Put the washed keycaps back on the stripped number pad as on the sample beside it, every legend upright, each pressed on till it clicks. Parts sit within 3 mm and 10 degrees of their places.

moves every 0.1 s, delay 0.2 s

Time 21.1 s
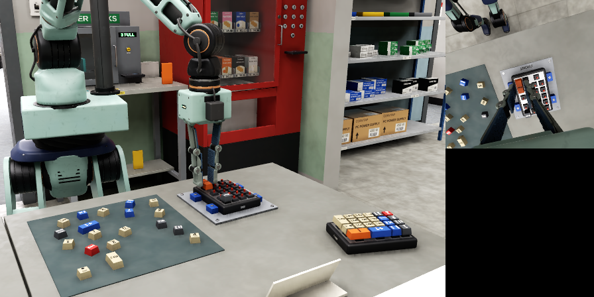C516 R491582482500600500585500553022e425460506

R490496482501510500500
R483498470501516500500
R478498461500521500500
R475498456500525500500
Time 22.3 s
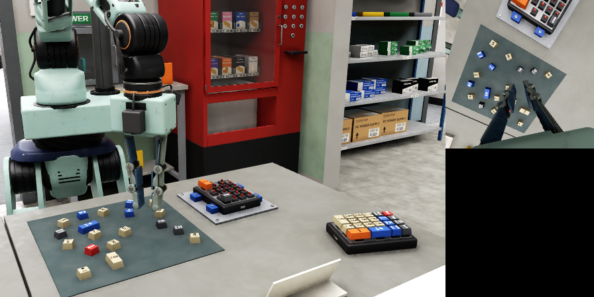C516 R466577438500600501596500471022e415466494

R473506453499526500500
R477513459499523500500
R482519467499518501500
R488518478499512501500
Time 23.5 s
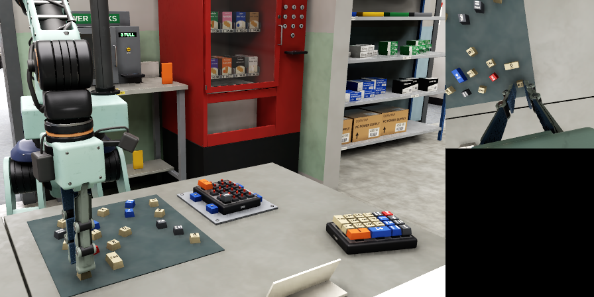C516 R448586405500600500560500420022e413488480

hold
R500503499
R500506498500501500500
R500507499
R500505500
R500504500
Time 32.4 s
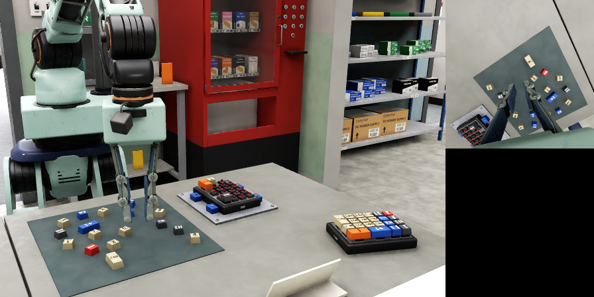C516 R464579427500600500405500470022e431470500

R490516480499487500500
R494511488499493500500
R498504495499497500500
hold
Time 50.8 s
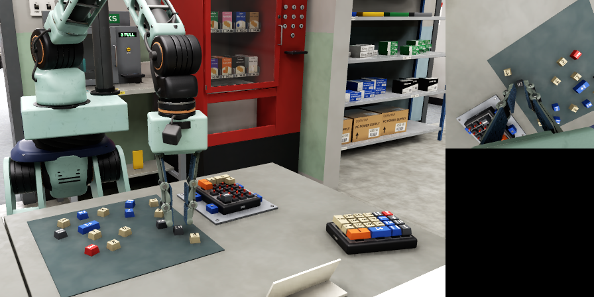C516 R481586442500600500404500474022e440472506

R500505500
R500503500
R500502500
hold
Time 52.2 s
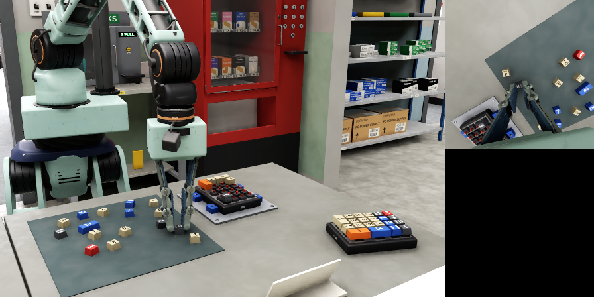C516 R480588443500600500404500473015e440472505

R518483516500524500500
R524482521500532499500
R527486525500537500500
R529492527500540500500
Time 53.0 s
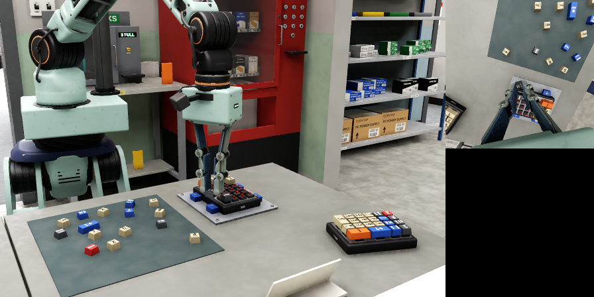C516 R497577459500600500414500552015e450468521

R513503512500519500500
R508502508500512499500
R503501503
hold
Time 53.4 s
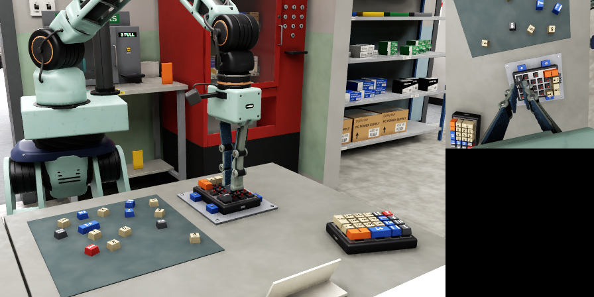C516 R506578467500600500444500583015e455471527

R500500500500500500500
R500500500
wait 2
R501504500500501500490
R501508499
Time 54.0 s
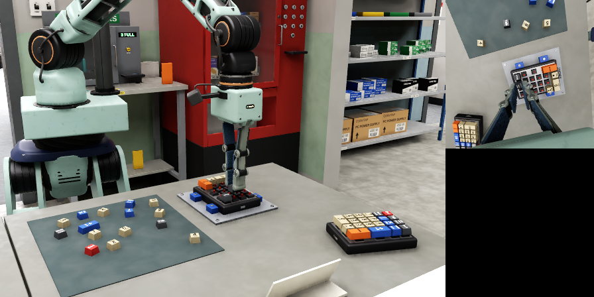C516 R506579468500600500447500585015e456471528

R501508499
R500506499
R500506500
R500507500
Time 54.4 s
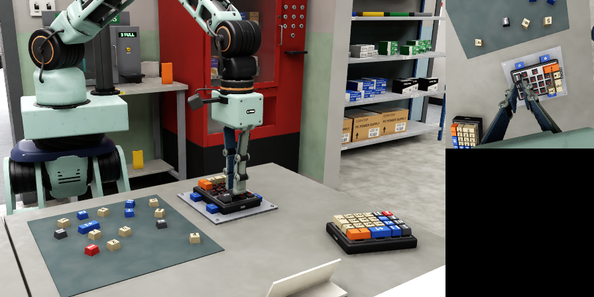C516 R507581467500600500448500586014e457472527

R500507500
R500509500
R500510500
R500509500
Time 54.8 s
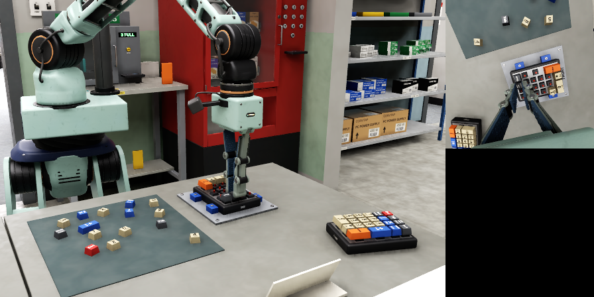C516 R507582467501600500448500586014e457473527

R500504499
R500501500
R500500500
hold
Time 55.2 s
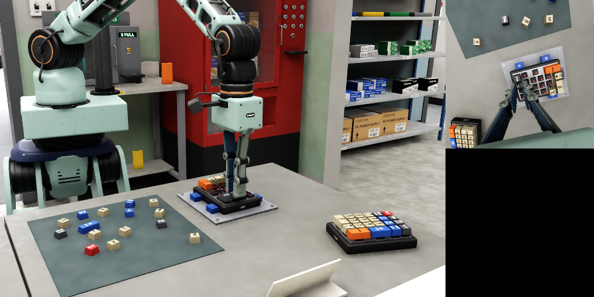C516 R507583467500600500448500586014e457473527

hold
R500500500500500500510
R500500500500500500507
hold
hold
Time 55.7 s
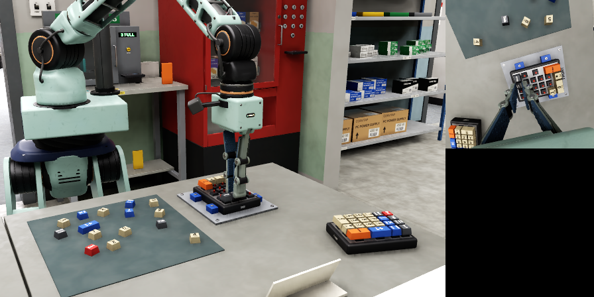C516 R507583467500600500448500586015e457473527

hold
hold
R500493500
R498487499
R491488495500501500500
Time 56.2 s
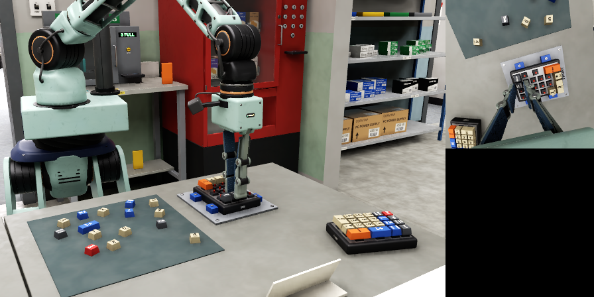C516 R507582468500600500448500586022e457473527

R481494489500502500500
R469497482500503500500e491493495
R459498478500505500500e488491492
R453500474500505500500
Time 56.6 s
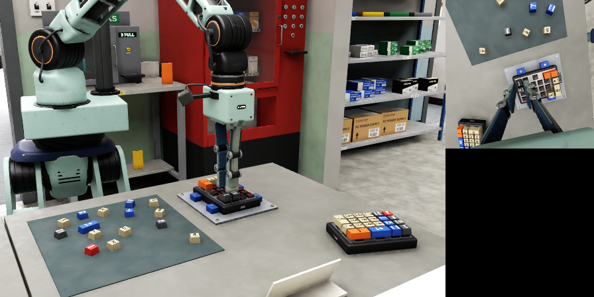C516 R501578464500600500450500587022e454469527

R450504473500505501500
R456512476500505501500
R465518481500504500500
R476517487
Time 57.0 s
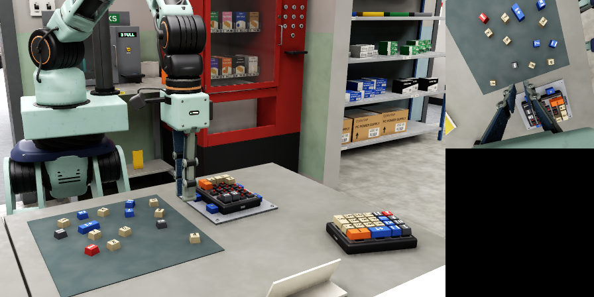C516 R481579453500600500457500590022e448466522

R486512493500501501500
R494506497
hold
hold
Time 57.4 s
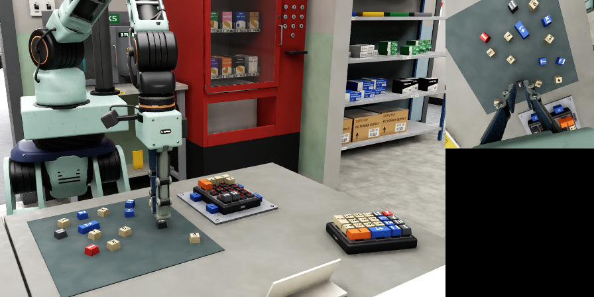C516 R472586448500600500459500591022e445467516

hold
hold
R500504500
R499507500
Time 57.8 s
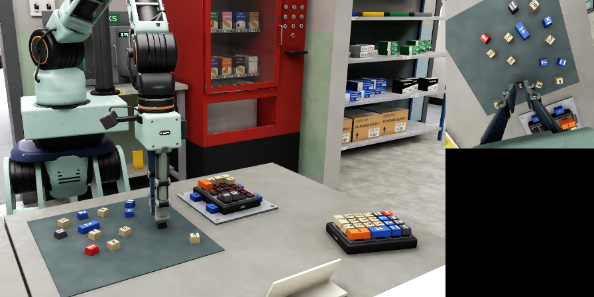C516 R471586448500600500459500591022e445468516

R499508499
R500506499
R501504500
hold
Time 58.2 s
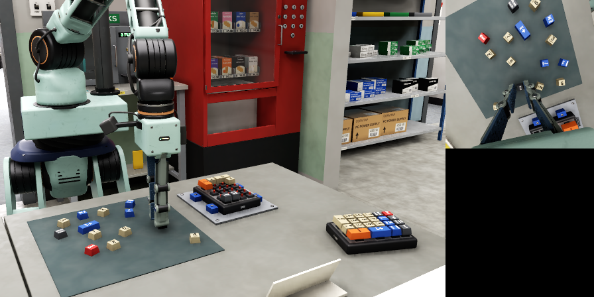C516 R471589447499600500460500591022e446469515

hold
R500500500500501500489
hold
hold
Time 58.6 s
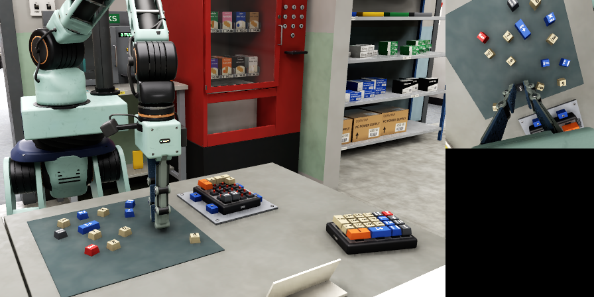C516 R471589448500600500460500591022e446469515

hold
hold
hold
R500494500
R500488501500498500500
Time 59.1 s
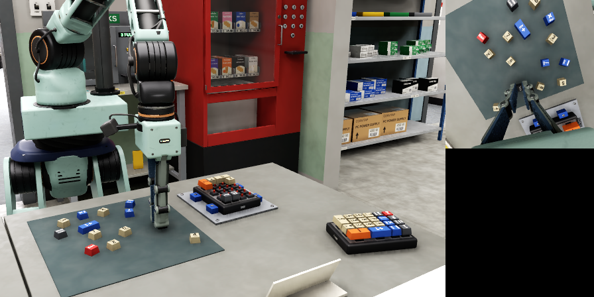C516 R471589448500600500460500592015e446469515

R503488502500492500500
R506490503500485500500
R511490505500476500500
R514487508500468500500
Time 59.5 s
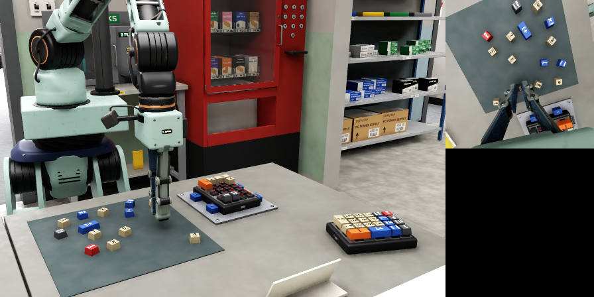C516 R472585448500600500452500588015e445467516

R516487510501462500500
R517489510501459500500
R518491509501458500500
R518493510500457500500
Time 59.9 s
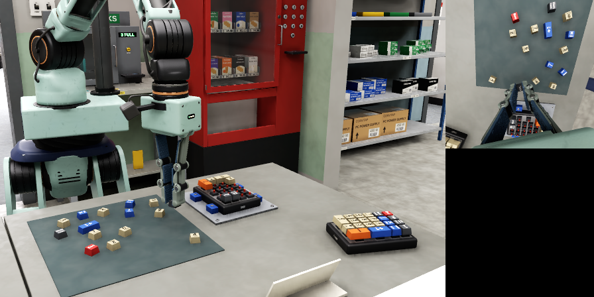C516 R478580452500600500415500553015e443464517

R518496510500457500500
R518499510500458500500
R518500509500458500500
R518500510500458500500
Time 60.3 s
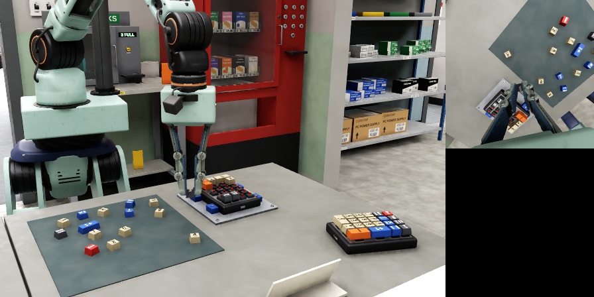C516 R486577456500600500400500491015e441463516

R518500510500457500500
R518501510500457500500
R518501510501458500500
R518501510501458500500
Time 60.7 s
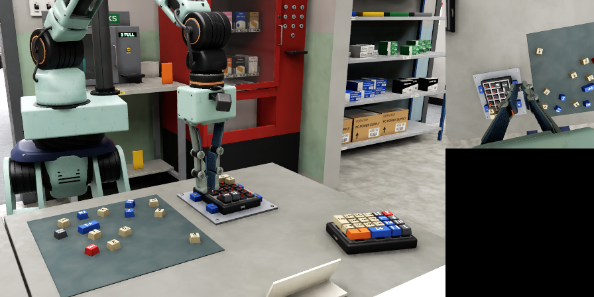C516 R494577460500600500426500432015e440464514

R518501509500458500500
R517502510500458500500
R517503510500458500500e505507498
R517503510500459500500
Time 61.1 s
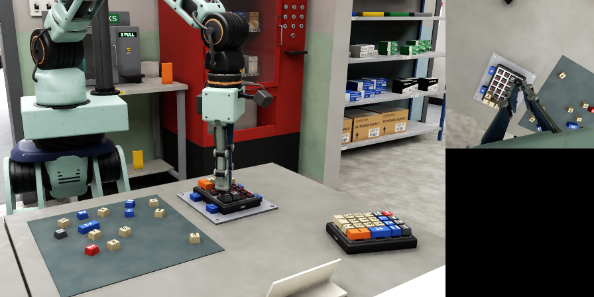C516 R502577465500600500482500402015e440466512

R516502509500465500500
R512503506500472500500
R508502504500481499500
R505501503500488499500
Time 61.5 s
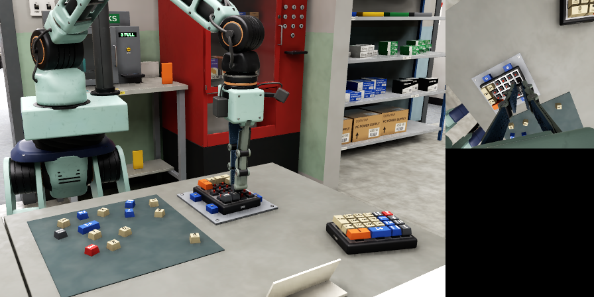C516 R509578469500600500538500408015e443469511

hold
hold
R500500500500500500500
hold
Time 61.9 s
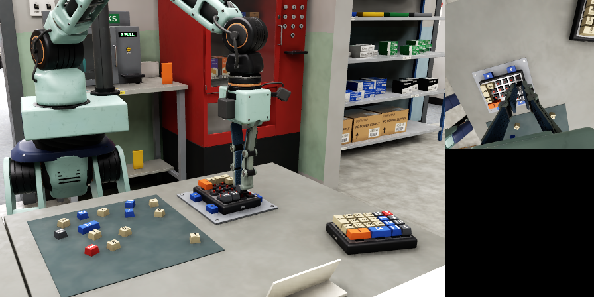C516 R511579470500600500552500415015e443471510

hold
R501502501500499500490
R502505501
R501506500
R500506500
R500506500
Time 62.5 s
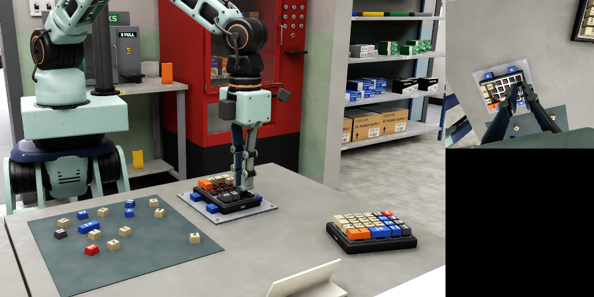C516 R511580470500600500553500415014e443471510

R500507500
R500507500
R500509500
R500510500
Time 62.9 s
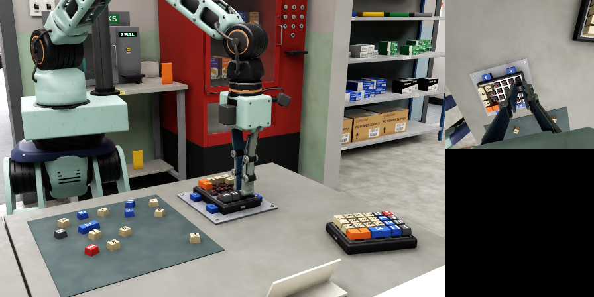C516 R511582470501600500553499415014e444472509

R500509500
R500504500
R500501500
R500500500
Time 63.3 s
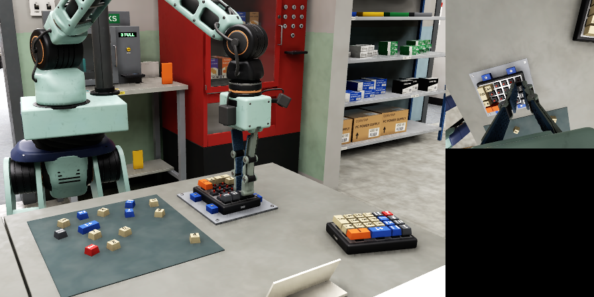C516 R511582470501600500553499415014e444472509

hold
hold
R500500500500500501510
R500500500500500501508
hold
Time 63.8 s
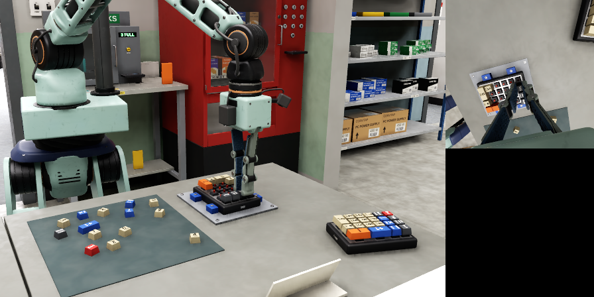C516 R511582470500600500553500415014e444472509

hold
hold
hold
hold
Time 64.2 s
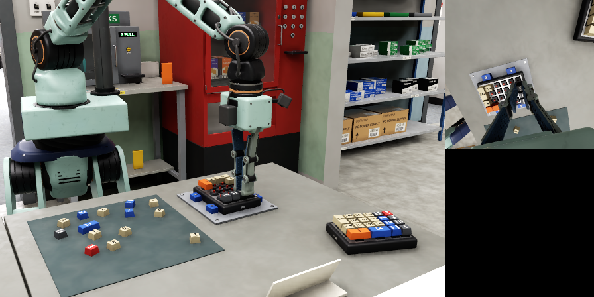C516 R511582470500600500553500415016e444472509

hold
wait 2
R500493500
R499487499500499500500
R496489493500493500500
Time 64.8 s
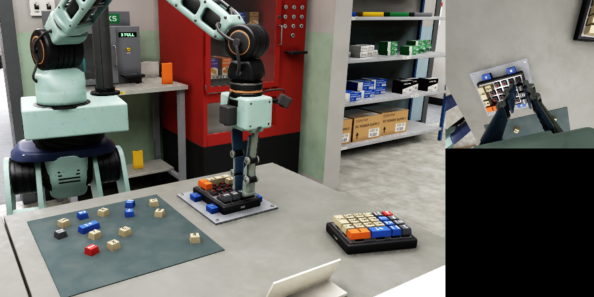C516 R511582470500600500553500415022e444472509

R491496486500486500500
R484499477501478500500
R479498470501470500500
R476498464500465500500
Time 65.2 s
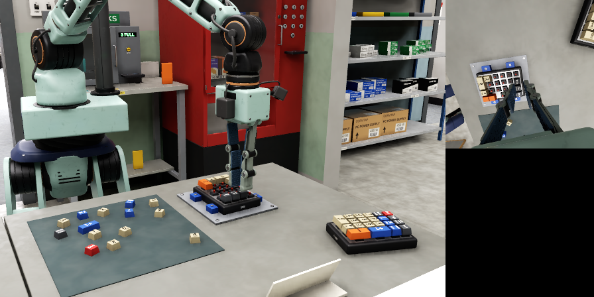C516 R509578466500600500565500424022e442471508

R475500462500462500500
R474505462500461500500
R475510463500462500500
R478515468500467500500
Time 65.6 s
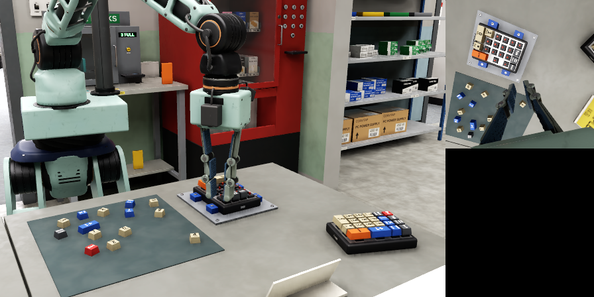C516 R498577450500600500595500469022e434474499

R482519474500474500500
R489517483500483500500
R494511489500489500500
R497505496
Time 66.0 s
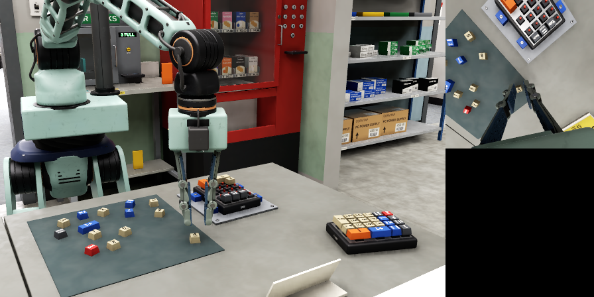C516 R489584437500600501599500513022e427482490

R499501499499499500500
hold
hold
hold
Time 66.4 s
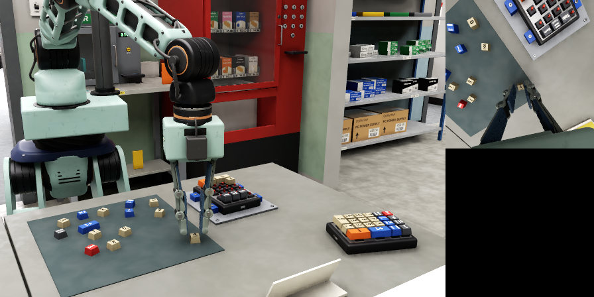C516 R488586435500600500598500520022e427484488

R500503499
R501505498
R501506499
R501504500
R500503500
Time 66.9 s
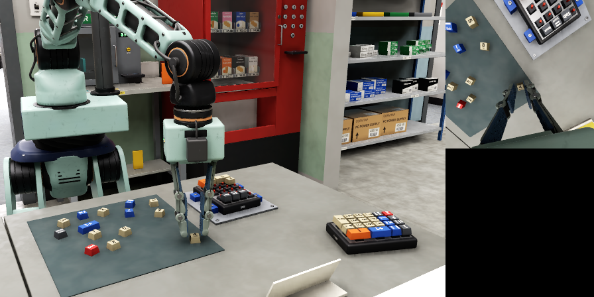C516 R489587434500600500598500520022e427485487

hold
R500501500
R500500500500500500489
hold
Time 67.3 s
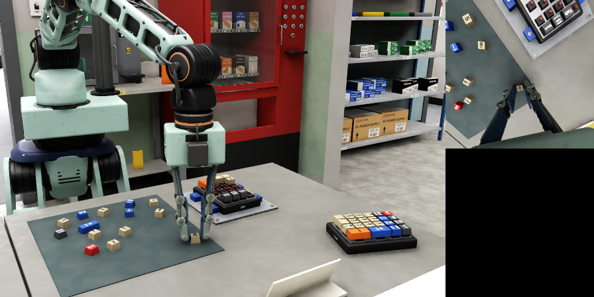C516 R489589434500600500598500520022e427486487

hold
hold
hold
R500500500500500500495
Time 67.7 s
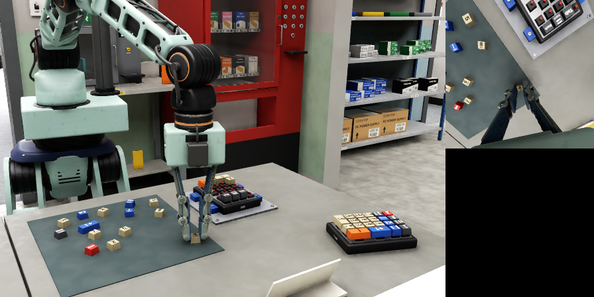C516 R489589434500600500598500520015e427486487

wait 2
R500494500
R500488501500501500500
R502486505500508500500
R504488510500516500500
R507486516500526500500
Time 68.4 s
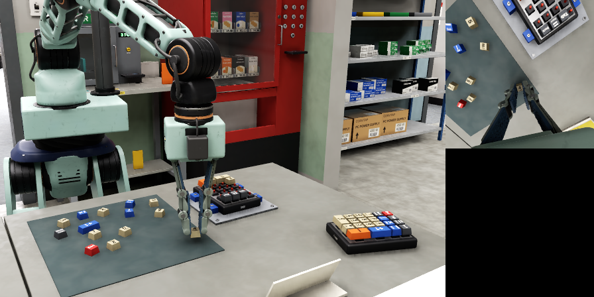C516 R489585435500600500598500518015e427485488

R509483521500535500500
R510484524500541500500
R511488527500544500500
R511494527500544500500
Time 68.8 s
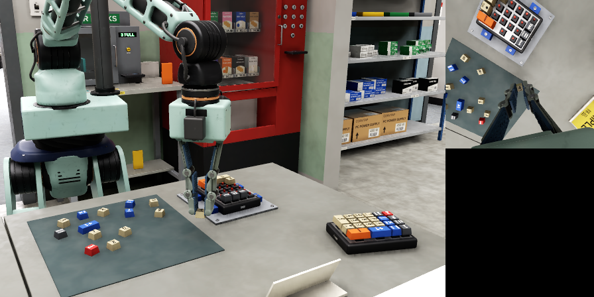C516 R491580441500600500598500482015e429477493

R511497527500545500500
R511499527501545500500
R511499528501545500500
R511499527500545500500
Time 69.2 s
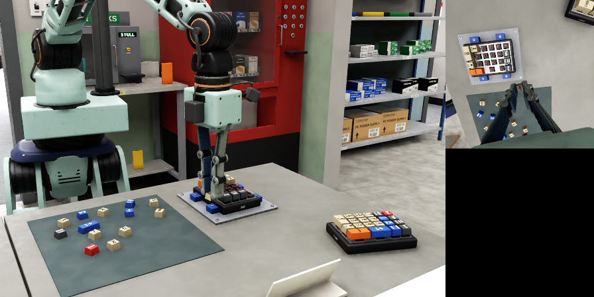C516 R497577455500600500558500419015e433470502

R511500527500545500500
R510500527500545500500
R511500527500545500500
R511501528500545500500
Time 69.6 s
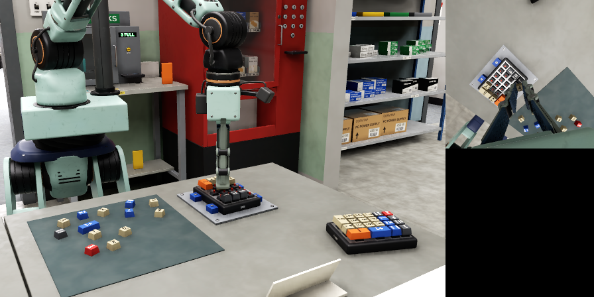C516 R501577467500600500494500400015e439465511

R511503527500544500500
R509503522500538500500
R507503518500530500500
R505502512500520500500
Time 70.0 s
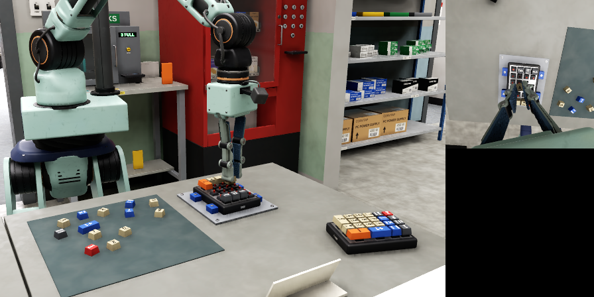C516 R506577479500600500433500426015e444463521

R502501507500512500500
R501501503
R501500501500502500500
R500500500
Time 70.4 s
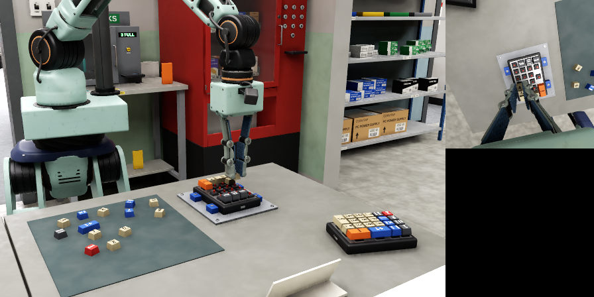C516 R507578483500600500415500447015e447462526

hold
hold
hold
R499504500500500500490
R499508501
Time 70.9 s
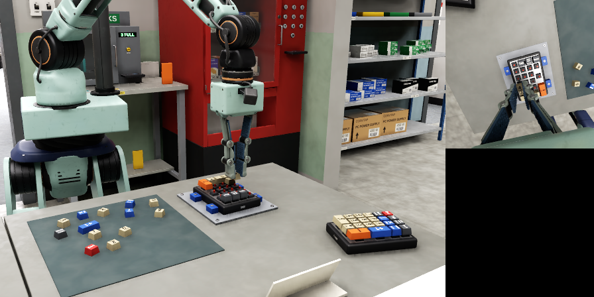C516 R507578483500600500415500447015e447462526

R499509501
R500507501
R500506500
R500506500
